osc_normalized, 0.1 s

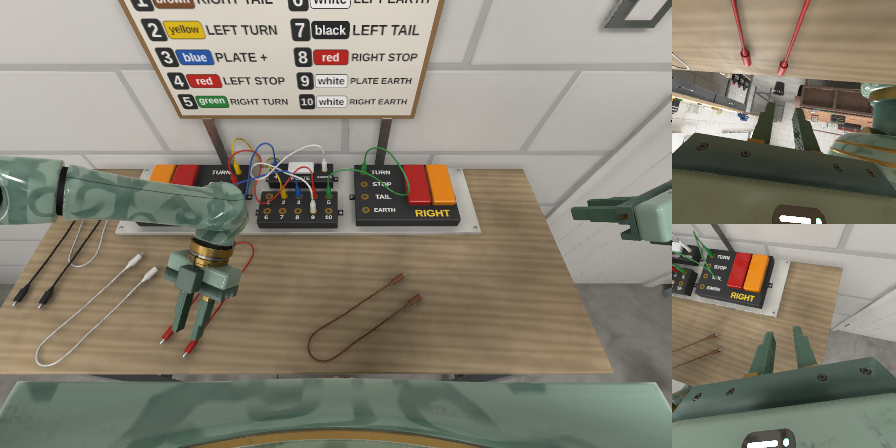R 388 -404 211, 56 25 -79, 42 -91 1, 26. L 236 250 78, -76 31 -58, -37 -93 0, 26. Base. Head 0 57. Camera 108 0 604, 54 0 -84, 0 -100 0

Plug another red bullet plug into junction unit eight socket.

[0.000, 0.000, 0.000, 0.000, 0.000, 0.000, 0.53, -0.005, 0.005, -0.031, 0.000, 0.004, 0.003, 0.53, 0.000, 0.000, 0.000, 0.000, 0.000]
